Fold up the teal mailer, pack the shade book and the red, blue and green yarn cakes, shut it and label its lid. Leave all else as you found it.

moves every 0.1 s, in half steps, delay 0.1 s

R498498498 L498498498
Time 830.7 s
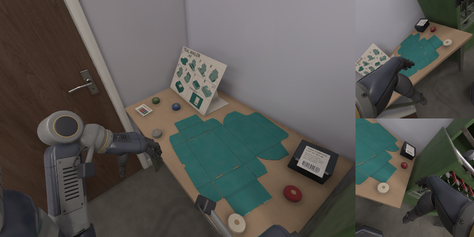C542 R531614267500600500590500544096t515488623i521606624m504606625r487607622l472604602e491604191 L460605319500600500410500456096t515512623i521394624m504394625r487393622l472396602e439608259

hold
Le507506507
hold
hold
hold
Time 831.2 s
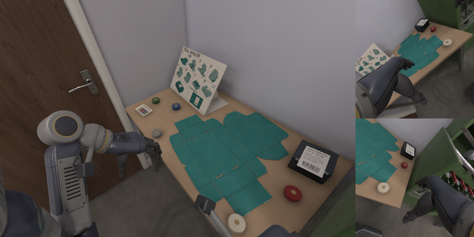C542 R531614267500600500590500544096t515488623i521606624m504606625r487607622l472604602e491605191 L460605320500600500410500456096t515512623i521394624m504394625r487393622l472396602e440608260

hold
B500502500
B500507498
B500514496
R498500502 B500521494
B499528493
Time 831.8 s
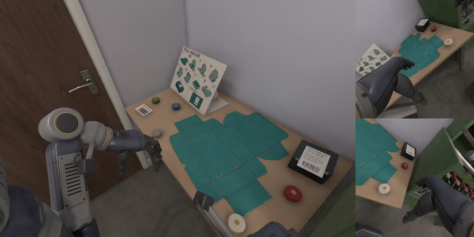C542 R530614269500600500590500543096t515488623i521606624m504606625r487607622l472604602e489605194 L459605322500600500410500457096t515512623i521394624m504394625r487393622l472396602e439608262

B499535491
B499541489
B500546487
B500550486
B500554485
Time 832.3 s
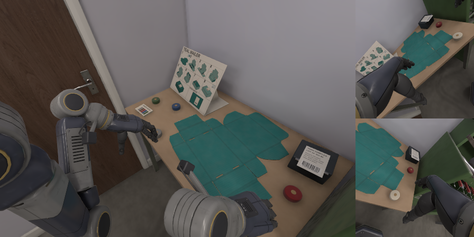C542 R523614286500600500592500539096t515488623i521606624m504606625r487607622l472604602e480605210 L454605341500600500408500460096t515512623i521394624m504394625r487393622l472396602e432608280

B499558485
B499561484
B499562483
B500563483
B500563483
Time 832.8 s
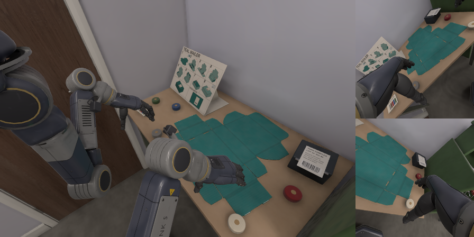C542 R513614311500600500594500533096t515488623i521606624m504606625r487607622l472604602e466605237 L448605371500600500406500466096t515512623i521394624m504394625r487393622l472396602e422608310

B500563483
B499561483
B499559484
B499555485
B499551486
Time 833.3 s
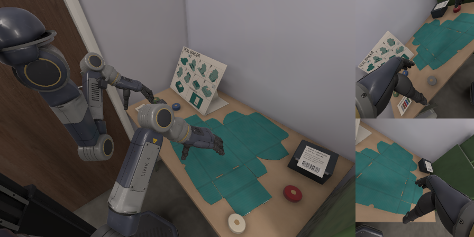C542 R505614337500600500596500527096t515488623i521606624m504606625r487607622l472604602e453605266 L444605401500600500404500472096t515512623i521394624m504394625r487393622l472396602e414608342

B500547487
L501498494 B500542489
B500536490
B499529492
B499523494
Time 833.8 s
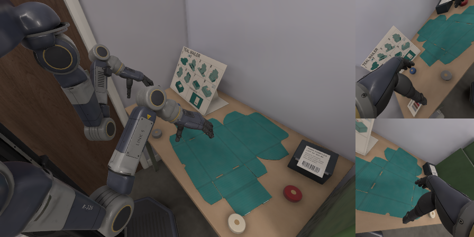C542 R500614355500600500597500523096t515488623i521606624m504606625r487607622l472604602e445605288 L442605422500600499403500477096t515512623i521394624m504394625r487393622l472396602e409608366

B500516496
B500509497
hold
hold
hold
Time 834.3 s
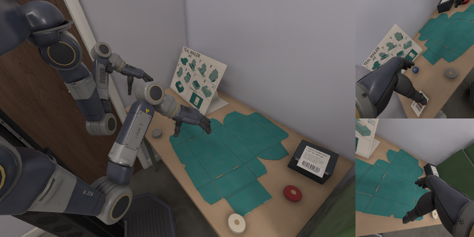C542 R499614359500600500598500522096t515488623i521606624m504606625r487607622l472604602e442605295 L442605427500600500403500478096t515512623i521394624m504394625r487393622l472396602e408608373

hold
hold
hold
hold
hold
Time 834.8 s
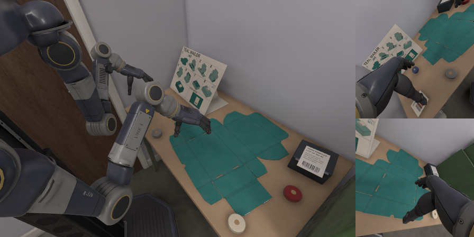C542 R499614360500600500598500522096t515488623i521606624m504606625r487607622l472604602e442605295 L442605427500600500403500478096t515512623i521394624m504394625r487393622l472396602e408608373

hold
Li499500500m500505500r500501500
Li497500500m500529496r500518501l500505503
Li496500500m501553477r501548490l503533506
Li495500500m502552460r502562461l507560489
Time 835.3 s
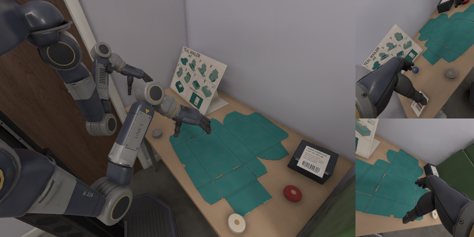C542 R499614359500600500598500522096t515488623i521606624m504606625r487607622l472604602e442605295 L442605427500600500403500478093t515512623i519394624m504414623r488405623l472399604e408608373

Lm502530456r502543450l507557460
Lm501510472r501516458l502529455
Lm500501489r501502481l500504471
Lm500501497l500498489
Lr500500498
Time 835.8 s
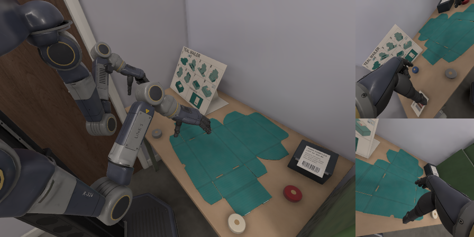C542 R499614359500600500598500522096t515488623i521606624m504606625r487607622l472604602e442605295 L442605427500600500403500478072t515512623i515395624m506456576r490460568l478461563e408608373

Ll501500498
R498500500 Lr500500499
R502504504498496502500
R505512513496488504500
R512520523493480507500e521494510
R517530532491474511500e533490514
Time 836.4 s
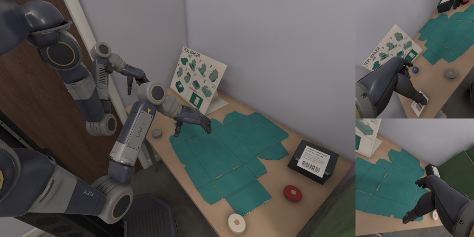C542 R500616361498600498597502526096t515488623i521606624m504606625r487607622l472604602e443604296 L442605427500600500403500478072t515512623i515395624m506457575r490460566l479461560e408608373

R524536535491468511500e539486514
R531542533491464513500e545482513
R539544528490462515500e551478511
R546546517492464515500e557476508
R554544506496466516500e560474500
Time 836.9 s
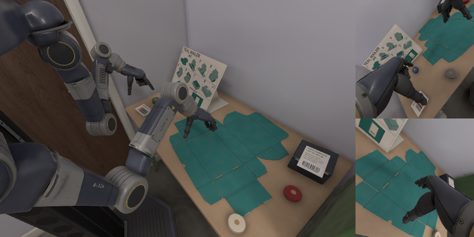C542 R507626370489598486583517553096t515488623i521606624m504606625r487607622l472604602e455600300 L442605427500600500403500478072t515512623i515395624m506457575r490460566l479461560e408608373

R561542494498470516500e561472496
R566538481499474512500e559470492
R565534471501480510500e554472486
R560526464503486508500e548474483
R552520463503490506500e540476484
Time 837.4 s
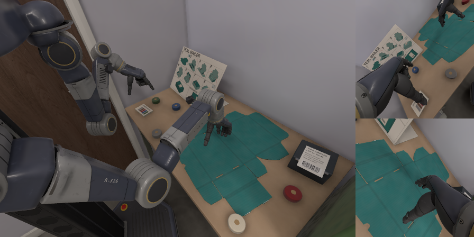C542 R524638368480596478563530572096t515488623i521606624m504606625r487607622l472604602e471592299 L442605427500600500403500478072t515512623i515395624m506457575r490460566l479461560e408608373

R542514468502494504500e530480487
R529510475502498502500e519488492
R514504485e511494495
R503500494
hold
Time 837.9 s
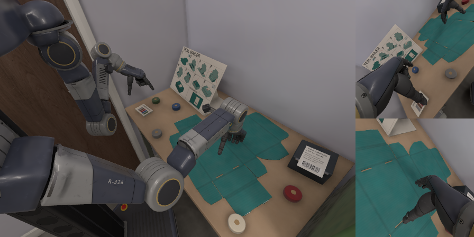C542 R534642361477595478558531576096t515488623i521606624m504606625r487607622l472604602e478587296 L442605427500600500403500478072t515512623i515395624m506457575r490460566l479461560e408608373

R498498500500500500500
hold
hold
hold
L502502498
L512508497498498502500
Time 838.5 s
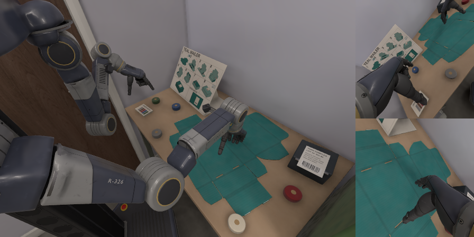C542 R534642361477595478558531576096t515488623i521606624m504606625r487607622l472604602e478587296 L442605427500600500403500478072t515512623i515395624m506457575r490460566l479461560e408608373

L526516497498496504500
L543528494497494506500
L556538488497494508500
L569546477497494508500
L578554464501494506500
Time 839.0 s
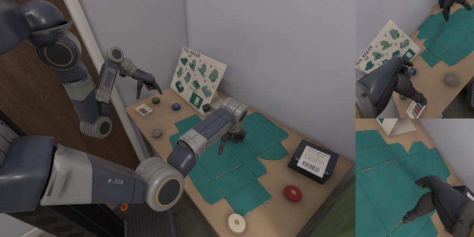C542 R534642361477595478558531576096t515488623i521606624m504606625r487607622l472604602e478587296 L453613425494600496404493474072t515512623i515395624m506457575r490460566l479461560e403608371

L582560446506498503500
L582564426508502499500
L578564406509508495500e449490507
L570560387507512491500e453490511
L556556373505516488500e454488519
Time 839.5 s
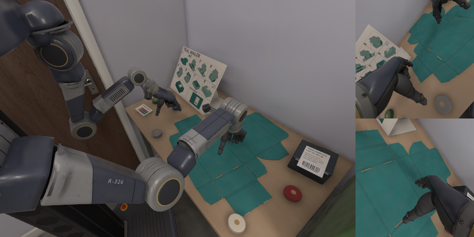C542 R534642361477595478558531576096t515488623i521606624m504606625r487607622l472604602e478587296 L475630406493600502403493476072t515512623i515395624m506457575r490460566l479461560e389606372

L538548365504520484500e457486526
L522540370500522484500e463486524
R498498498 L509530380496522485500e472488521
L498522401495518487500e480490518
L493514429495514491500
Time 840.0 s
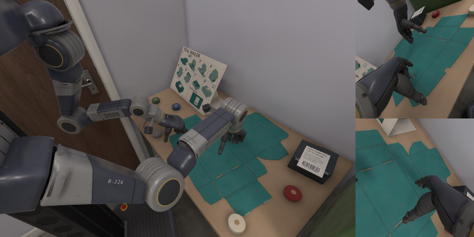C542 R534642361477595478558531576096t515488623i521606624m504606625r487607622l472604602e478587296 L484642372505600502400506494072t515512623i515395624m506457575r490460566l479461560e378603378

L494506461
L497502488498502498500
hold
hold
hold
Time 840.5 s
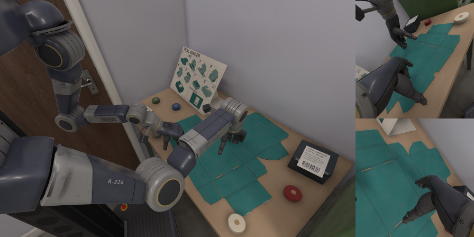C542 R534642360477595478558531576096t515488623i521606624m504606625r487607622l472604602e478587296 L483643365509600500400509499072t515512623i515395624m506457575r490460566l479461560e376602379

hold
L498498498
L496496498
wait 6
R496508498t500506501i500494501m500493500r500493500l500495503 L498524500t500494502i500512502
R496516498t500512501i500488501m500488500r500488500l500491505 L500548498t500488501i500518498
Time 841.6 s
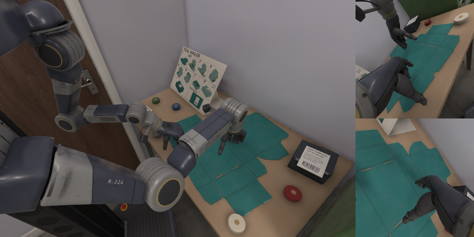C542 R534642360477595478558531576096t515488623i521606624m504606625r487607622l472604602e478587296 L483643365509600500400509499072t515512623i515395624m506457575r490460566l479461560e376601380

R496516498t500512501i500487501m500488500r500488500l500491504 L498558498i500515496
R498512498t500512500i500489500m500488500r500488500l501490504 L498552498t500490499i500512487
R498510500t500512500i500489500m500488500r500488500l501492503 L498532500t500491495i501511485
R498508500t500512500i500489500m500488500r500488500l500486502 Lt500489488i500504492
R498506498t500512500i500489500m500488500r500488500l500486501 Lt501488484i501503495
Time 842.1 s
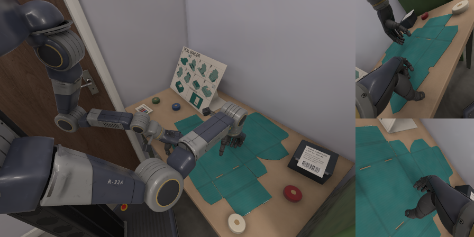C542 R534646360477595478558531576067t515506624i521587626m504588625r488588622l472591609e478588296 L483655365509600500400509499043t515496623i515420613m506457575r490460566l479461560e376601379

R498508498t500511500i500488500m500488500r500488500 Lt500493490i500499499
R498508498t500510500i500488500m500488500r500488500l500491499 Lt499497502i501506497m500500498r500500499l500500499
R498508500t500509500i500494500m500493500r500495500l500491500 Lt499502501i500501499m500500499r500500499
R498508500t500508500i500494500m500495500r500495500l500496500 Lt499499499i500501500
R498508500t500503500m500496500r500496500l500497500 Lt501491494i501506498m500500498r500500498l500500498
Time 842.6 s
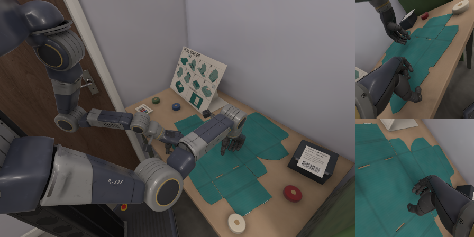C542 R534648360477595478558531576033t515522625i521570626m504570625r488571622l472572609e477588296 L483655365509600500400509498030t515485613i516425607m506457573r490460566l479461559e376601379

R498508500i500498500m500499500 Lt500499498i500500499m500500501r500500501l500500501
R498508498t500505499i500496499m500497499 Lt500498499i500503499m500500499r500500499l501500500
R498508498t500502500i500499500m500499500 Lt500503498i499496501m500500502r500500501l501500501
R498508498 Lm500500501r500500501
R498508500
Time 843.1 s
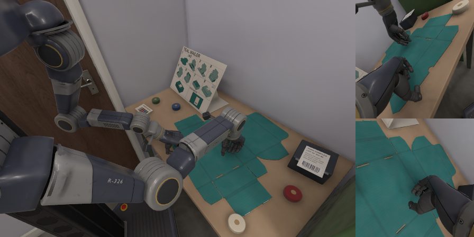C542 R534651360477595478558531576022t515528624i521565625m504566625r488567622l472569609e477588296 L483655365509600500400509499026t515482608i517426607m506457573r490460565l479461559e376601379

R498508500
R498508498
R498508498
R498508498
R498508498
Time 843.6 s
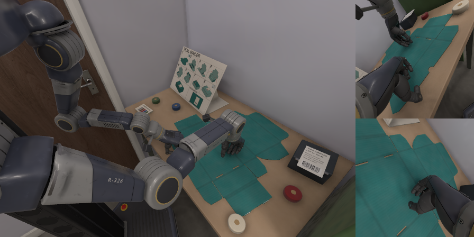C542 R534654360477595478558531576023t515528624i521566626m504566625r488567622l472569609e477588297 L483655365509600500400509499028t516483607i516424607m506457574r490460566l479461559e376601379

R498508498
R498510500
R496516498
R494520497
R492524495i500502500
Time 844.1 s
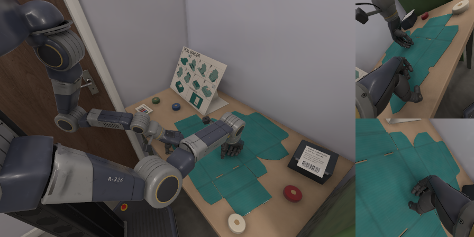C542 R534656360477595479558531576023t515528624i521565625m504566625r488567622l472569609e477588297 L483655365509600500400509499028t516483607i516424607m506457574r490460566l479461559e376601379

R489530491m500503501
R489530489i500506501
R487528489i500507502m500506502r500502500
Ri501509503m500508503
Ri501510503r500503501
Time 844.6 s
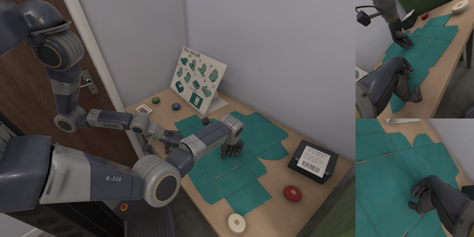C542 R535657361479596480558528576018t515528625i521561623m504561623r488565621l472569609e477587298 L483655365509600500400509499028t516483607i516424607m506457574r490460566l479461559e376601379

Ri501512504m500510504
Ri501513504m499511504r500503501
Ri501514504m499511504
Ri501515503m499512504r499503501 L502500500
Ri501516503
Rm500513505
Ri501517504
Ri501518504m500513505r500502501
R489534489i501519504m499514505 L507510495500502498500
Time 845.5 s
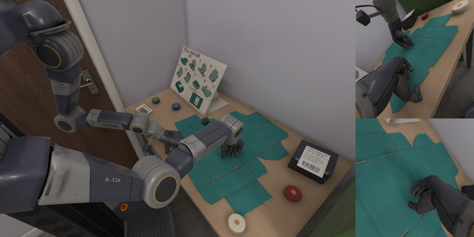C542 R534657361479596480558528576020t515528625i521562624m504564624r487567622l472569609e477588298 L483655365509600500400509499028t516483607i516424607m506457574r490460566l479461559e376602379

R487540489i501520503 L515528488501502492500
R487542489m499515505 L518536486499502492500
Ri502522503r500501500 L511532493
Ri502523503m500516505 L510522499
Ri502524503m500517505 L516510502500500502500
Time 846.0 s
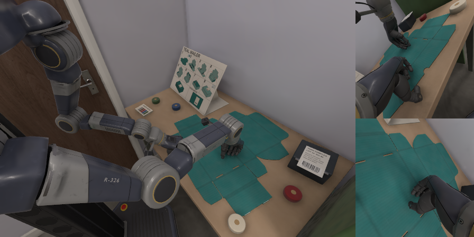C542 R534657361480596481559527576020t515528625i521561625m504563624r487568622l472569609e477588298 L485662362513599500401513500028t516483607i516424607m506457574r490460566l479461559e378602379

Ri502525502 L520506502500500504500
Ri502526502m500518505 L522506504
Ri502527502r501500500 L518500504500500496500t501500500
Ri502527502m499519505 L512490503501500488500
Ri502527502r500499500 L506494503501500492500
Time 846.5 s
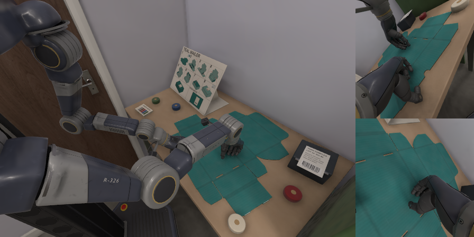C542 R534657361480596481559527576021t515528625i521563624m504564624r487568622l472569609e477588298 L488662363513599500401513500030t516485607i516424607m506457574r490460566l479461559e381604379

Ri502528502m499519505 L498506502499500506500t499497499
L496514502499500514500
Ri502529503m499520506 L500510502499500512500
L508506503500500504500t500501500
Ri502530503 L518502502500500496500t500501500
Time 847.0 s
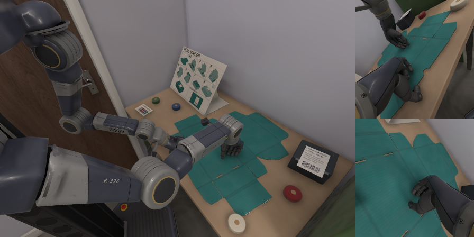C542 R534657361480596481558527576022t515528625i521564624m504565624r487567622l472569609e477588297 L487663363510600500400510500027t516482606i516424607m506457574r490460566l479461559e381604379

Rm499521506 L518498504501500488500
L514490503501500476500
Ri503530502m500520506 L510484503499500474500
L508478503498500478500
Rm500521506 L510482503499500486500t499497499
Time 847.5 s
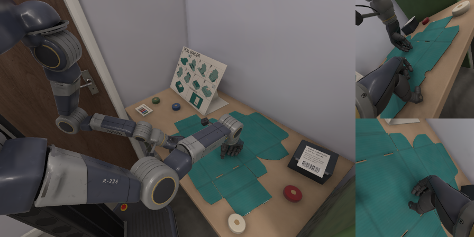C542 R534657361480596481559527576022t515528625i521564625m504566625r487567622l472569609e477588297 L489661363523597500403523500030t517485607i516424607m506457574r490460566l479461559e378602378

Ri503531501 L510490503
Lt499497498
Rm499521506 Lt499496498
Ri503531501 L510498501
hold
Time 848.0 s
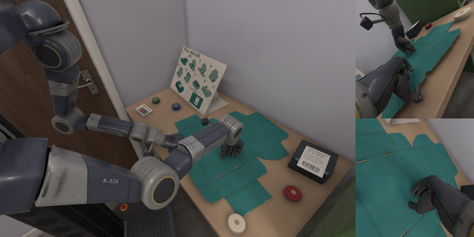C542 R534657361480596481559527576023t515528625i521565625m504566625r487567622l472569609e477588297 L489658363528596501404528500029t516484607i516424607m506457574r490460566l479461559e375601377

L514490501t499497498
L520476504500500504500
Ri502530501 L529464509499500512500
L539458512498500518500
L547458515500500520500
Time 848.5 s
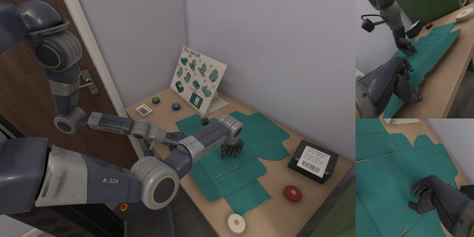C542 R534657361480596481559527576024t515528625i521567625m504567625r487567622l472569609e477588297 L491655364524597501403524500028t515483607i516424607m506457574r490460566l479461559e378602379

L554462518500500518500t500497497
Ri502527501 L562472525499500514500
Ri502526501m499519505 L567486531499500510500
Ri503524502m500518505 L564504539t500499499
L557518546500500502500t500501499
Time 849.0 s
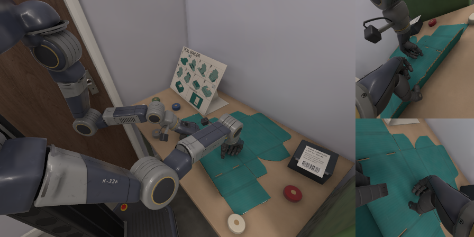C542 R534656361481596481559527576026t515527625i521569625m504568625r487567622l472569609e477588297 L502646369510600500400510500026t516480605i516424607m506457574r490460566l479461559e396607378

Ri502523502m500518505 L547528551
L539538550500500498500t498502500
Ri502523501m499517505 L528538539500500496500
Lt497502500
Ri502522502 Lt497502500
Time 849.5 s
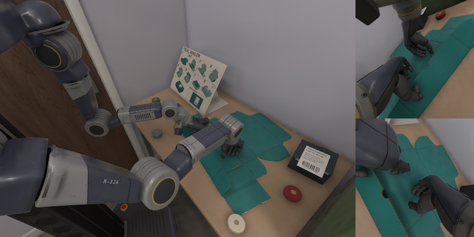C542 R535656361480596482559526576025t515527625i521568626m504567626r487567622l472569609e477588297 L513653380510600500400510500027t517481606i516424607m506457574r490460566l479461559e406608377

L505508507
L491498509t497502500
Ri502522501 L466478515500500504500
Rm499517504 L446468514
L434476511
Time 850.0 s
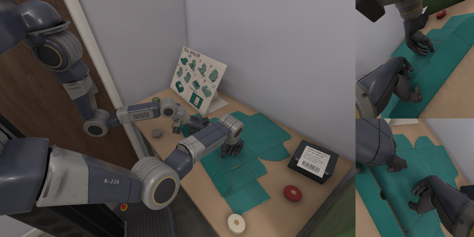C542 R535656361480596482559527576024t515527625i521567626m504566626r487567622l472569609e477588297 L510650381509600500400509500029t515484607i516424607m506457574r490460566l479461559e403608376

L428490511
L427504510
Rm500518504 L445510508t501500499
L477508506t502499500
Rm500518504
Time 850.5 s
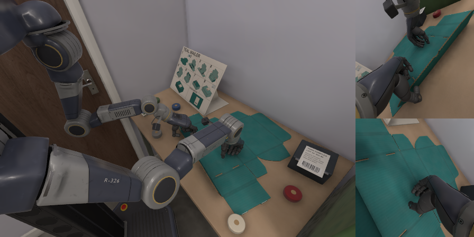C542 R535657361480596481559527576024t515527625i521567625m504566625r487567622l472569609e477588297 L490648383509600500400509500029t515483607i516424607m506457574r490460566l479461559e384605375

hold
Ri502522502
hold
hold
L506506503
hold
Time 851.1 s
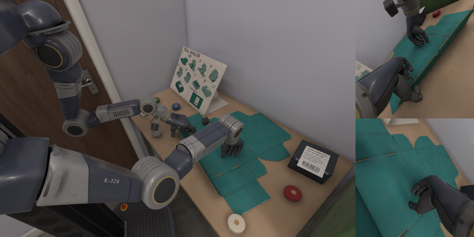C542 R535657361480596482559527576024t515527625i521567625m504566625r487567622l472569609e477588297 L490648384509600500400509500028t516483607i516424607m506457574r490460566l479461559e384605375

L506506503
Ri502521502
hold
hold
L496510518500504500500
Ri502520502 L485522545500510498500
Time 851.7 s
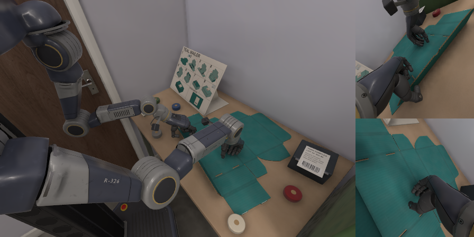C542 R535657361480596482559527576024t515527625i521567625m504566625r487567622l472569609e477588297 L491649384509600500400509500028t516483607i516424607m506457574r490460566l479461559e384605375

L481528562500512496500
L487524563500514496500
L510510553500516498500
Ri502519503 L542490539500518500500
L562478519500524500500
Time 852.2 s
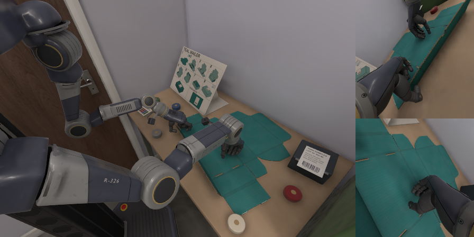C542 R535657361480596482559527576024t515527625i521567625m504566625r487567622l472569609e477588297 L488653398512599499401512512028t516483607i516424607m506457574r490460566l479461559e387605374

L568478499500530500500
L567482477500534500500
L561488460500536500500
L546494445498534502500t499500499
L531500437493532505500
